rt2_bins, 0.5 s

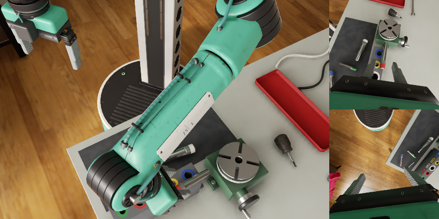R 577 45 292, 0 0 -100, 0 100 0, 110. L 686 374 140, -47 34 -82, 60 80 0, 45. Camera 937 444 785, -53 -21 -82, -37 93 0

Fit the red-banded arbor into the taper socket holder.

0 128 128 128 128 128 128 0 128 127 113 128 128 128 172
